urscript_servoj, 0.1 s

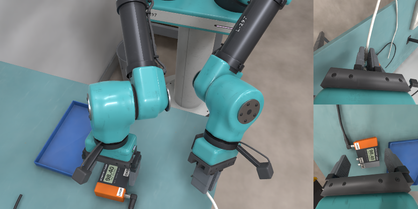R joints -17 68 52 -28 55 -150, 859 -52 78, 25 0 -97, 0 -100 0, 90. L joints -8 53 85 -54 18 105, 842 148 98, 54 -12 -83, 66 -55 51, 12. Camera 1120 124 716, -58 -16 -80, -27 96 0
servoj([-0.2908, 1.1931, 0.9024, -0.4963, 0.9515, -2.6242]) # right
rq_move(11) # right
servoj([-0.1413, 0.9163, 1.4751, -0.9380, 0.3132, 1.8291]) # left
rq_move(224) # left

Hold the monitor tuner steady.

servoj([-0.2853, 1.2051, 0.9086, -0.4979, 0.9219, -2.6461]) # right
servoj([-0.0975, 0.9085, 1.5501, -1.2920, 0.2234, 2.1926]) # left
rq_move(255) # left
